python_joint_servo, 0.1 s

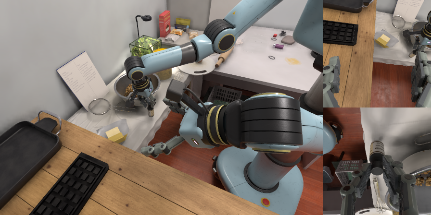R joints 46 3 39 -8 -94 134, 564 -311 99, -17 -16 -97, 69 -72 0, 20. L joints 30 -12 96 28 -84 150, 613 21 349, 53 -64 -56, -69 -71 16, 104. Torso joints 499. Camera 667 271 670, -18 -68 -71, -95 31 -5
right.servo_j([0.810, 0.054, 0.687, -0.133, -1.642, 2.334])
right.gripper.move(0.020)
left.servo_j([0.521, -0.216, 1.673, 0.490, -1.462, 2.620])
left.gripper.move(0.104)
torso.move(0.499)

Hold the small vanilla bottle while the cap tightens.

right.servo_j([0.783, 0.054, 0.829, -0.123, -1.750, 2.321])
right.gripper.move(0.000)
left.servo_j([0.486, -0.181, 1.698, 0.616, -1.467, 2.621])
left.gripper.move(0.064)
